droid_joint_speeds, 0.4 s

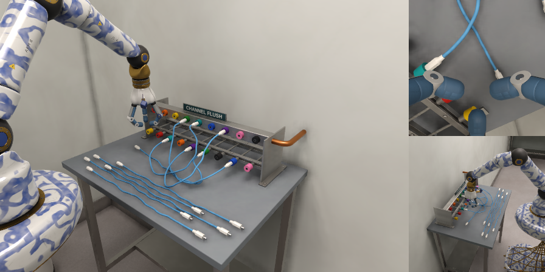R joints -28 37 -21 92 19 50 -112, 569 129 127, 7 5 -100, -38 93 2, 28, tips 0 -22 133, 19 11 132, -19 11 133. Torso joints 552. Base. Camera -45 -648 511, 71 58 -41, 63 -78 0

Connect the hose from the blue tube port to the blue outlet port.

[-0.02, 0.35, 0.14, -0.22, -0.09, -0.01, -0.45, 0.80, 0.000, 0.000, 0.000, 0.000, 0.000, 0.000, 0.000, 0.000, 0.000, -0.002, 0.000, 0.000, 0.000]
